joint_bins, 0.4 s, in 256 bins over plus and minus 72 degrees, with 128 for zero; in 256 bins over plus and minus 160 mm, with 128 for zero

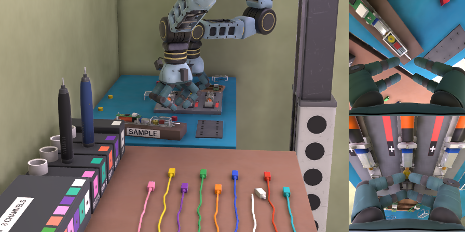R joints -9 11 -42 108 -5 -101 43, 273 -95 22, 0 -16 -99, 100 0 0, 4, tips 19 -10 109, 19 11 109, -19 7 108, -19 -6 108. L joints 70 74 -117 126 -126 58 -76, 291 278 74, 0 0 -100, -77 -64 0, 22, tips 19 19 109, 19 -19 109, -19 -19 109, -19 19 109. Torso joints 875. Base. Camera 160 1763 526, 9 -95 -30, -100 -9 0

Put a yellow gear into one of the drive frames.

128 128 128 127 128 129 128 0 128 127 129 128 130 130 128 129 129 128 127 129 128 128 128 128 128 128 128 51 128 128 128 128 128 128 128 128 128 128 128 128 128 128 128 128
